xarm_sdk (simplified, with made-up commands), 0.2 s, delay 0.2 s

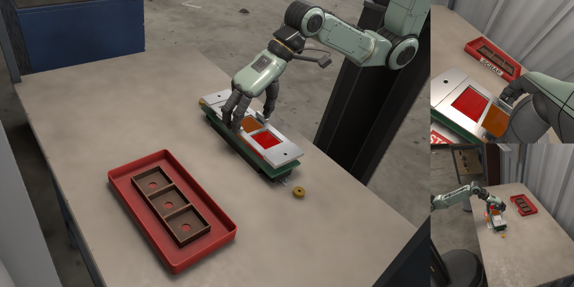R 452 -136 82, 0 0 -100, 97 -25 0, 87, tips 20 4 149, 31 110 150, 9 110 150, -13 51 67. Base. Camera 1071 214 597, -61 -44 -65, -65 75 10
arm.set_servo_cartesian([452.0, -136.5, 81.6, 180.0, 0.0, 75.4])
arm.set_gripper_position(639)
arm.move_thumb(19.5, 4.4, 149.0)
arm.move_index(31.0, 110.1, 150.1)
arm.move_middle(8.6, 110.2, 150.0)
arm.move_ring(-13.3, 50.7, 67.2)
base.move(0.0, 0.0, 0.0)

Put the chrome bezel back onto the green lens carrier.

arm.set_servo_cartesian([451.8, -136.4, 68.7, 179.9, 0.0, 75.4])
arm.set_gripper_position(529)
arm.move_thumb(20.5, 23.4, 148.7)
arm.move_index(29.7, 101.1, 151.4)
arm.move_middle(8.4, 99.2, 149.1)
arm.move_ring(-13.3, 50.7, 67.1)
base.move(0.1, 0.0, 0.0)
